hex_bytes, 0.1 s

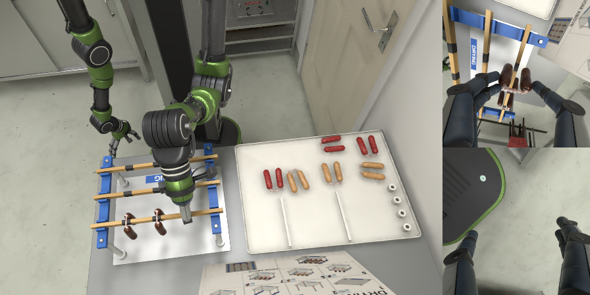R -533 1338 796, -12 99 -12, -69 -17 -70, 126, tips 0 -75 146, 12 74 147, -12 74 147. L -139 760 286, -10 100 -1, 29 2 -96, 51, tips 0 35 145, 12 -35 147, -12 -32 147. Base. Camera 1820, -5 87 50, 100 6 0

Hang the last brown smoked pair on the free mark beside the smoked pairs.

8008008008008008000008008008008008008008008008008008008008008008009C0800800800800800800800800800800800800
